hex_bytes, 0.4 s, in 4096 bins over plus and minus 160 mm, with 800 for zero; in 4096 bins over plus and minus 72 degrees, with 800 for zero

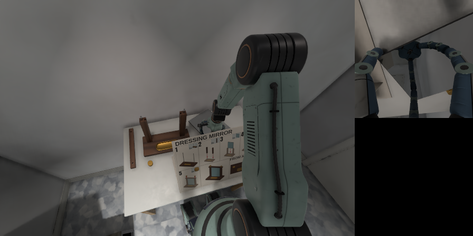R 211 724 441, 2 100 8, 29 -8 95, 141, tips 0 -79 147, 68 39 147, -68 39 146. Base. Camera 758, 0 80 60, 100 0 0

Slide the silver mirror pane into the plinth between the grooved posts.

7288598078058156D61C98008008008017F4808800800800800800800
